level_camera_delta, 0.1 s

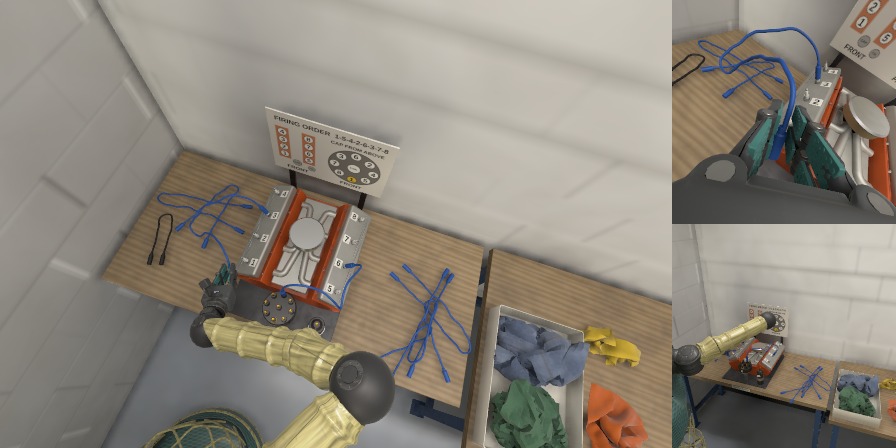R -280 1059 285, 1 56 83, 99 -9 5, 15. Base. Camera 1303, 6 91 40, 100 -6 0

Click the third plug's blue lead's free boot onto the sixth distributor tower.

R536478465524513502485 B500500500
